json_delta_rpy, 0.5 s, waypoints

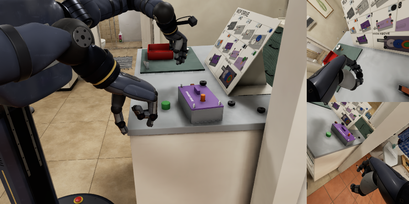R 452 -106 1006, 0 0 -100, 69 72 0, 27, tips 15 17 124, 15 75 125, 6 43 74, -10 41 66, -21 39 59. L 397 435 981, 0 -1 -100, -16 -99 1, 15, tips 15 -31 124, 24 -60 126, 6 -62 125, -10 -43 56, -22 -42 51. Base. Camera 655 -511 1286, -34 83 -45, 93 35 -4

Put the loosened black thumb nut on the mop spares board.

{"right": {"position": {"x": 0.1, "y": -0.6, "z": 0.2}, "thumb": {"thumb_x": -0.1, "thumb_y": 0.1, "thumb_z": 0.0}, "index": {"index_x": 0.0, "index_y": -0.2, "index_z": 0.0}, "middle": {"middle_x": 0.0, "middle_y": 0.3, "middle_z": -0.2}, "little": {"little_x": 0.4, "little_y": -0.8, "little_z": -0.5}}, "left": {"position": {"x": -52.3, "y": 127.3, "z": -19.0}, "rotation": {"roll": 0.6, "pitch": 0.1, "yaw": -9.9}, "grip": 0.00, "thumb": {"thumb_x": 2.3, "thumb_y": -19.3, "thumb_z": -6.1}, "index": {"index_x": -1.5, "index_y": 10.4, "index_z": -3.4}, "middle": {"middle_x": -0.6, "middle_y": 8.2, "middle_z": -4.2}, "ring": {"ring_x": -0.1, "ring_y": -0.3, "ring_z": -0.2}, "little": {"little_x": 0.7, "little_y": 0.8, "little_z": 0.5}}, "base": {"forward": 0.0, "left": -0.1, "turn_left": 0.0}}
